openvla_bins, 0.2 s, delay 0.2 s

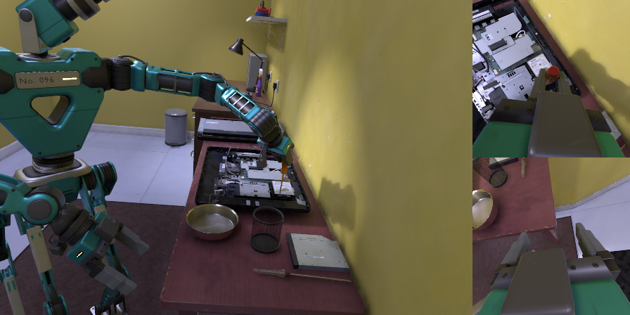R -206 221 637, 68 65 34, 2 44 -90, 94. L 159 6 1022, 41 48 77, 75 31 -59, 24. Camera 549, 8 -92 -38

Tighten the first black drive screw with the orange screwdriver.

128 128 128 128 128 128 255 129 130 130 128 132 130 0
